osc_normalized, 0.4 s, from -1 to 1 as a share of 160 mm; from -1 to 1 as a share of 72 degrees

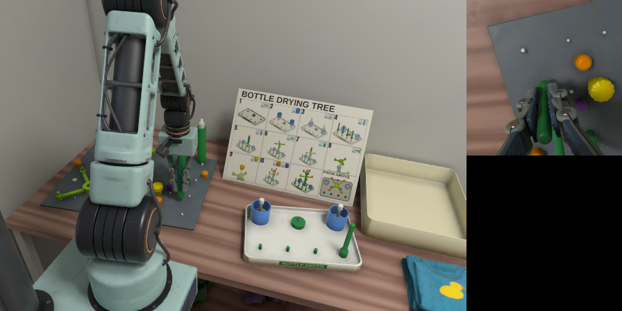R 429 70 74, 0 -1 -100, -16 99 -1, 11. Base. Camera -325 -262 747, 80 19 -57, 27 -96 5

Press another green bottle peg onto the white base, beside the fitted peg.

[-0.273, -0.511, 0.065, 0.001, 0.005, -0.169, 1.00, 0.000, 0.000, 0.000]
